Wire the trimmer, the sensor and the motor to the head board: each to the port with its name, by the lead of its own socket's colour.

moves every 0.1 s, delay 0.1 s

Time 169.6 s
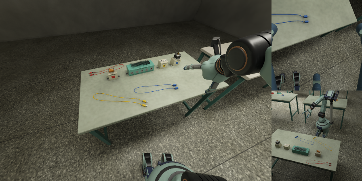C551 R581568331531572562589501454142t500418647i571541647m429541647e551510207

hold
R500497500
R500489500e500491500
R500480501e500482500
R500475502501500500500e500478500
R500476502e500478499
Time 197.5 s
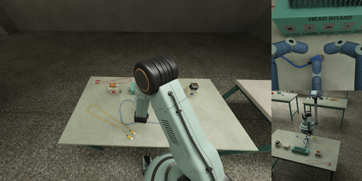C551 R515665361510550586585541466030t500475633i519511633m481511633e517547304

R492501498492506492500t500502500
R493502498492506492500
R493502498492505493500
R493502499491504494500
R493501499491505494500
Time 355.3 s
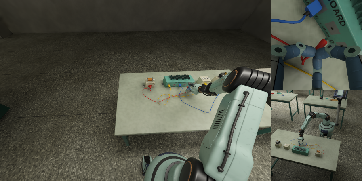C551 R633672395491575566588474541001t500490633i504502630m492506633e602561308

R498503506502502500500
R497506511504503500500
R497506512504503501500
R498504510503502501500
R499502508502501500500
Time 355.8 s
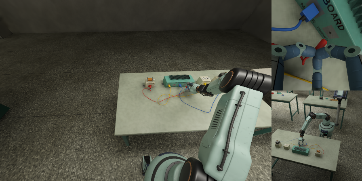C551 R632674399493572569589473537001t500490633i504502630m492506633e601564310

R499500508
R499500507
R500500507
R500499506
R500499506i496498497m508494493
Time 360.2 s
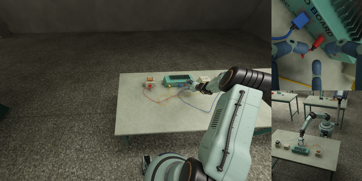C551 R632669401495570571590472534032t500476633i521512633m479512633e600560309

R500476487t500497500i503502500m498502500
R501472486
R501470484t500496500i504502500m496502500
R501470484
R501471485t500496500i503502500m496502500
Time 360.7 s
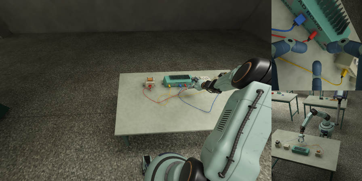C551 R632654393495570571590472534038t500473633i524514633m477514633e597547301

R501475487
R501481490
R500489495
R500497498
hold
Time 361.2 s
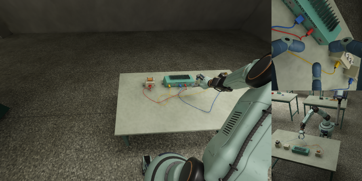C551 R633642387495570571590472534046t500469633i527516633m473515633e595538295

hold
hold
hold
hold
hold
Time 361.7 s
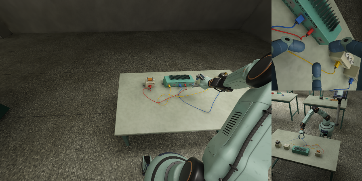C551 R633642387495570571590472534046t500469633i527516633m473515633e595538295

hold
hold
hold
hold
hold
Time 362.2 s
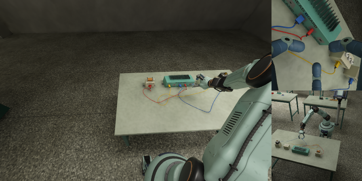C551 R633642387495570571590472534046t500469633i527516633m473515633e595538295

done
